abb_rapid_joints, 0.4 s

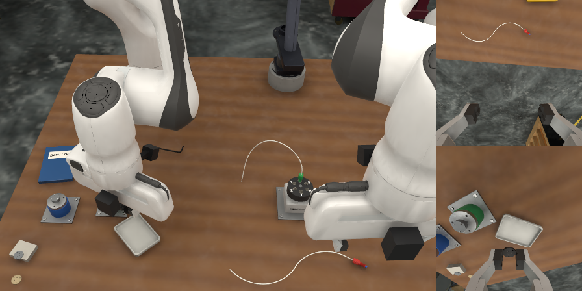R joints 14 11 -15 155 10 16 19, 464 -384 74, 0 0 -100, 50 87 0, 17. L joints 26 32 6 84 -4 64 34, 663 -9 259, 0 0 -100, 0 100 0, 80. Camera 945 -228 755, -68 3 -73, 4 100 0
T_ROB_R: MoveAbsJ [14.2,10.7,-15.4,154.5,10.1,15.6,19.4], vmax, fine, tool0;
T_ROB_R: g_MoveTo 17.1;
T_ROB_L: MoveAbsJ [26.4,32.0,6.5,84.0,-3.8,64.2,33.6], vmax, fine, tool0;
T_ROB_L: g_MoveTo 80.0;

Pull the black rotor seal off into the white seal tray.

T_ROB_R: MoveAbsJ [14.5,17.7,-12.5,150.5,16.9,12.8,16.1], vmax, fine, tool0;
T_ROB_R: g_MoveTo 12.9;
